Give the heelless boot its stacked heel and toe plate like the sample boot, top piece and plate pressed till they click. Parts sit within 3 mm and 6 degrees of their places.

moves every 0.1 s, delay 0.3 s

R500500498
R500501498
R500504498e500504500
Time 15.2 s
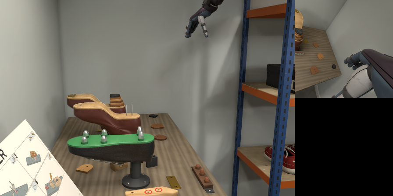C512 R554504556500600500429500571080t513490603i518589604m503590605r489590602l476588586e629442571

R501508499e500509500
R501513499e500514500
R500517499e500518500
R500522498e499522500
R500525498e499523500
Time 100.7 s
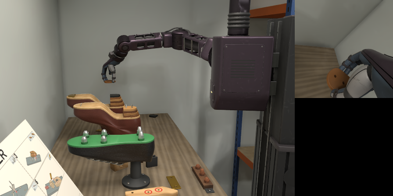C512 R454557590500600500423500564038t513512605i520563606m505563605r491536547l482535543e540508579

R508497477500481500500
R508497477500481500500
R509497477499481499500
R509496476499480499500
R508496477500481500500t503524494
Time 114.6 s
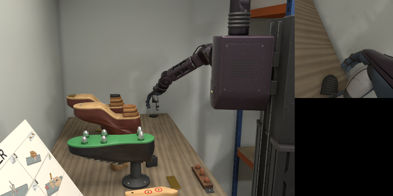C512 R509605634501600499434501575058t513504605i520574606m506575605r491534555l482533550e574526587

R500509499
R501504499
R500501498
hold
hold
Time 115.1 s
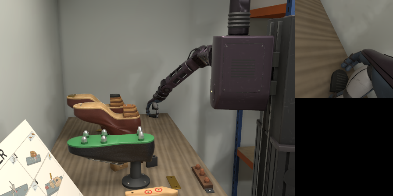C512 R509614634500600499434501575058t513504605i520574606m506574605r491534555l482533550e568529587

Rt500505500i500495500m500494500
Rt500511500i500489500m500488500
Rt500511500i500489500
Rt500510500i500489500m500489500
Rt500502500i500499500m499500500
Rt501510498i500497499m500497498r500500498l500500498
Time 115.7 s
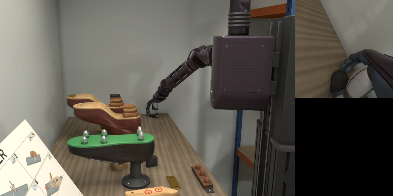C512 R509614634500600500434500575049t513508605i520570606m506570605r491534555l482533550e567529587

Rt501520496i499493499m500493498l501500498
Rt501521495i499491498m500491497r500500498
Rt501522495i499487498m500487497r500500498l501500498
Ri499486498m500486497r500500498
Rr500500498l500500498
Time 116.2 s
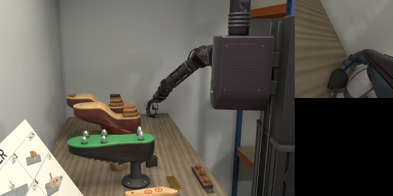C512 R509614634500600500434500575039t513514604i520566605m505565605r492534554l482533549e568529587

Rr500500498l500500498
hold
Rm499488497r500500498l500501498
R501499498
R501497498
R500489499r500501498l500501499
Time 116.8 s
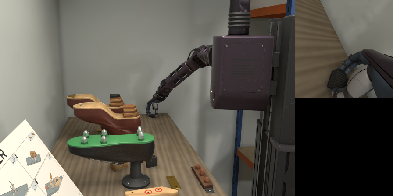C512 R509614634500600500434500575037t513515604i520565605m506564605r492534550l482533545e568529587

R499476498
R500467496500498500500
R500464492500494500500
R499469486500490500500
R498477480500485500500r500501499l500500499
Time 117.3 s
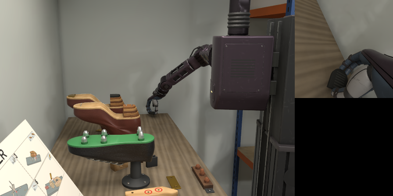C512 R509608634501600499434501575037t513515604i520565605m505563605r492535548l482535543e571527587

R498484476500482500500
R497488474500480500500
R497489473499480500500
R497490474499480500500
R497490474500480501500
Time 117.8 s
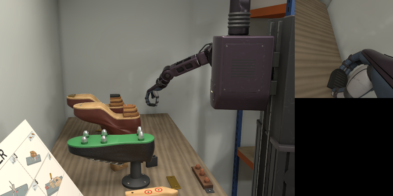C512 R508595626501600500418500558037t513515604i520565605m505563605r492535547l481535542e582525587

R497490474500480501500
R498489474500480500500
R498489473500480499500
R497489474499480500500
R497490474499480500500
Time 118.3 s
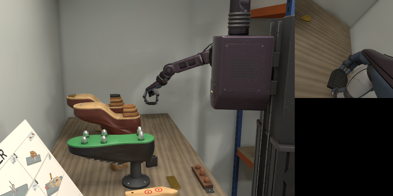C512 R507590613500600500403500525037t513515604i520565605m505563605r492535547l481535542e588525586

R497490474500480500500
R497489474500481500500
R497489474500481500500
R498490474500480500500
R497490474499480500500
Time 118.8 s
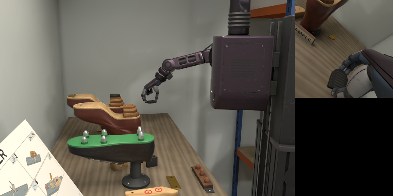C512 R505585600500600500401500489037t513515604i520565605m505563605r492535547l481535542e589524585

R497489474499480500500
R497489474500480500500
R497489474500480500500
R497490474500481500500
R497490474500481500500
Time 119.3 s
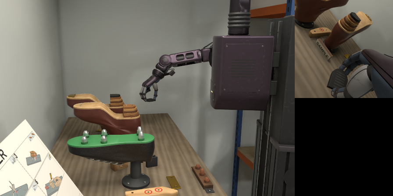C512 R504580587500600500410500455037t513515604i520565605m505563605r492535547l481535542e588524586

R498490474499480500500
R498489474499480500500
R497489474500480499500
R497489474500481499500
R497490474500480500500
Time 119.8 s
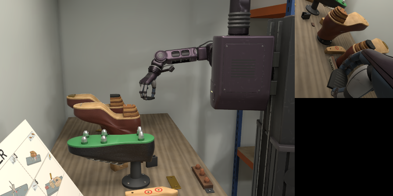C512 R503574573500600499432499427037t513515604i520565605m505563605r492535547l481535542e582523587

R498490474500480500500
R498490475500481500500
R497490475500481500500
R497490474499480500500
R497489474499480500500
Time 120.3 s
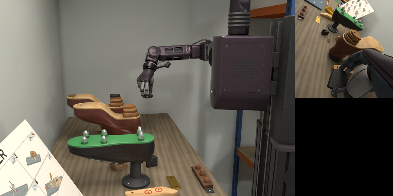C512 R502569560500600500462500408037t513515604i520565605m505563605r492535547l481535542e574522587

R498489474500481500500
R498489474500480500500e476491496
R498490474500480500500e474490495
R497490474500481500500e473491494
R498490474500481500500t500522494i498488497m501488496e475487493
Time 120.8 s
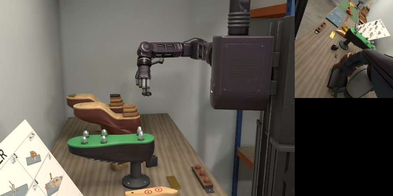C512 R500564547500600500497500400037t513515604i520565605m505563605r492535547l481535542e563521587

R498489474500481500500e474480491
R498489474500480500500e474476489
R498489474500480500500e473474486
R497490475500481500500e474474484
R497490475500481500500e474473481
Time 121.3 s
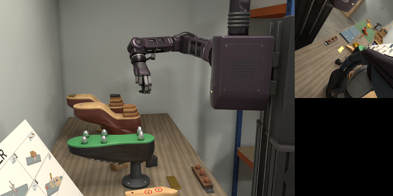C512 R499559534500600500532500405037t511514604i520564605m506563605r492535547l481535542e549514584

R498490474499481500500t503523495i498489499m500489497e475472478
R498489473499480500500e475471475
R498489474500481500500e476471472
R498490476500482500500t503517497i499493499m499493498r499501500e479471470
R499492480500485500500e484474472
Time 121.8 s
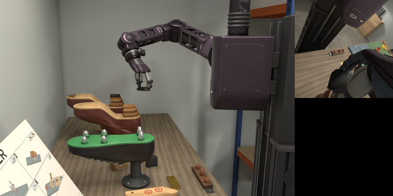C512 R497553521500600499563499422037t511514604i519564605m506563605r492535547l481535542e535499574

R500494485500489500500e489481478
R500496491500493500500t501517497i499492498e494489487
hold
hold
hold
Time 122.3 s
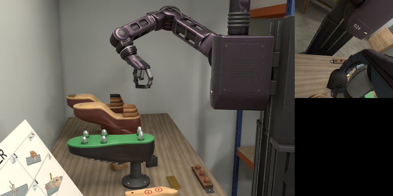C512 R496549511501600500581499442038t513514604i519565606m506563605r491536547l481535542e525486560

hold
B500500501
B500495508
B500487520
B500477535
B501469548
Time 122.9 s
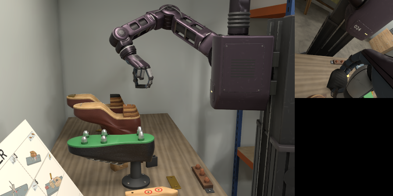C512 R496549511501600499582499443038t513513604i519565605m506563605r491536547l481535542e525485559

Rt499517497i500492499m500492498 B501462559
B502457567
B502455571
B503454574
B502455572
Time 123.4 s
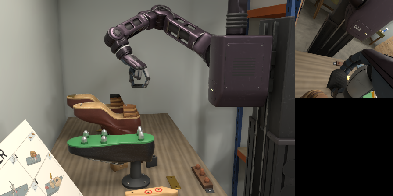C512 R492549511501600500589499455038t513513604i519565605m506563605r491536547l481535542e513485563

B502457567
Rt502517497 B502462560
B501468550
B500477537
B500486523
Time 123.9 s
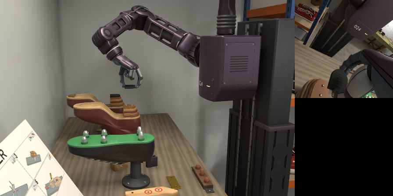C512 R484549510501600500598499480038t511513604i519564605m506563605r491536547l481535542e492485565

B500495509
hold
hold
hold
Rt503517497
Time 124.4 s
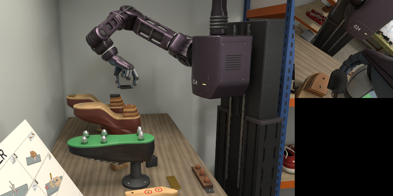C512 R481549508501600500600499493038t512513604i519564605m506563605r491536547l481535542e481485563

hold
hold
R502500499
R502506501e497507504
R503513503500501500500e495513508
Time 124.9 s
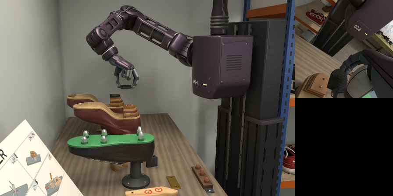C512 R481549508501600500600499493038t513513604i519564605m506563605r491536547l481535542e482485564

R504521504500502501500
R505527505500503501500
R505526503e494518506
R503521502e494518505
R502514500e496513503
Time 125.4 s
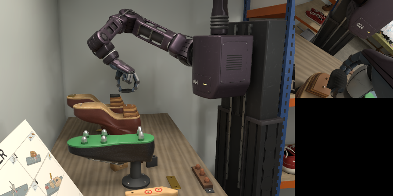C512 R482554510500600500600500491038t513513604i519565605m506563605r491536547l481535542e480489566

R501508500t500517497
hold
R501501499
hold
hold
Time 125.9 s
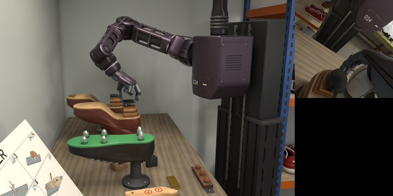C512 R483564511500600500599500489038t513513604i519565605m506563605r491536547l481535542e478496568

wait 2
R501501499
R501502499
R501503499
R501503499
R501503499
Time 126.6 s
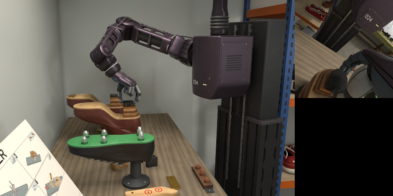C512 R483565511500600500599500489038t513513604i519565605m506563605r491536547l481535542e477496568

hold
R501501500
hold
hold
hold
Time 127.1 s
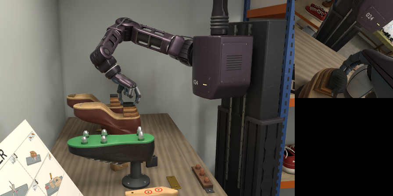C512 R483566510500600500599500489038t512513604i519565605m506563605r491536547l481535542e477497567

Rt500509499i500496500m500496499
Rt501500500i500499500m500499500
Rt500498500i500502500m500502500
Rt500496500i500504500m500504500
Rt500493500i500508500m500509500r500500501l500500501
Rt500494500i500506500r501497503l500499502
Rt500497500i500503500m500504500r500499504l501498505
Rr500498504l501499503
R501496499t500501500r500500505
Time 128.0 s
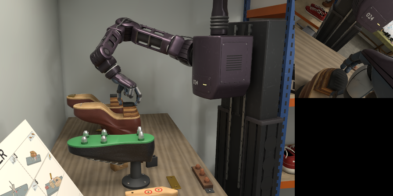C512 R483566511500600500599500489051t512507605i520571606m506571605r491536547l481535543e477497567

R501491499l500500501
R502490499t500512500i500489500m499488500r500500503l500499504
R503494500r500500502
Rt500511500i500489500m500488500
Rt500503500
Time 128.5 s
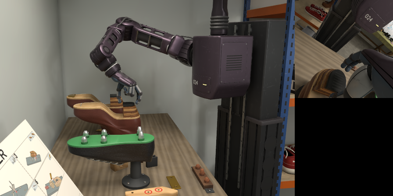C512 R483564511500600500599500489053t512506605i520572606m506572605r492534554l482533547e477496568

Rt500508500i500490500m500491500
Rt500510500i500494500m500494500
Rt500507500i500493500m500494500
Rt500505500
Rt501505499i500496499m500496499
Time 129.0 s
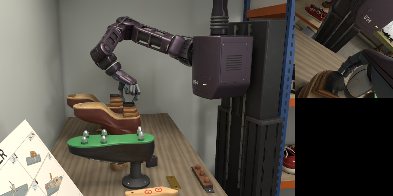C512 R483563511500600500599500489022t512520605i520556606m505555606r492534555l482532550e478496568

Rt502516495i499491497m499492497r500500498l501501498
Rt500501500i500499500m500499500r500499500l501500500
R501501500i500502501m500502501r500500501
R501504500r500500501l500500501
R501506499
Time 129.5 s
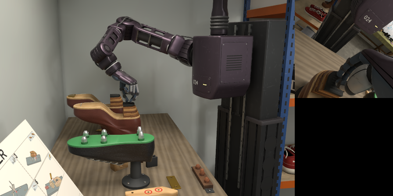C512 R483563511500600500599500489000t514535603i519547604m505547604r492534555l482533549e478496568

R502508499
R501511499
R501514499t500499500
R500516499m500502501e497505496
R499518499i501503501
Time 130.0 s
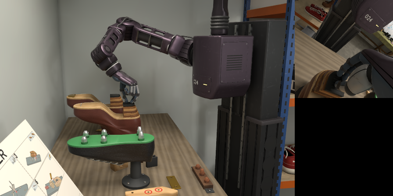C512 R484564511500600500599500489008t513528605i519549605m505549605r492534556l482533550e477496568

R499518499i501504501m501503501
R499517500
R499511500501500499500i501505501m501504501
R499504500
R499500500t500504499i500501500m500499500
